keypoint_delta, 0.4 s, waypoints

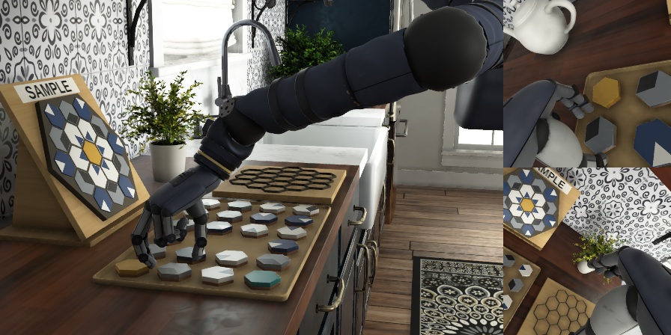R 92 -46 1335, 0 100 0, -96 0 28, 96, tips 15 -12 123, 21 106 124, 4 106 125, -13 107 122, -28 104 102. L -116 330 924, 0 100 0, 94 0 34, 55, tips 15 -12 125, 24 -82 125, 6 -82 125, -10 -40 67, -22 -40 59. Camera 1283, 0 21 98, 100 0 0

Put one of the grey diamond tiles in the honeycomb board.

R500500500 L500520500490500496511500503t500495500i500505500m500506500r500500499l500500500
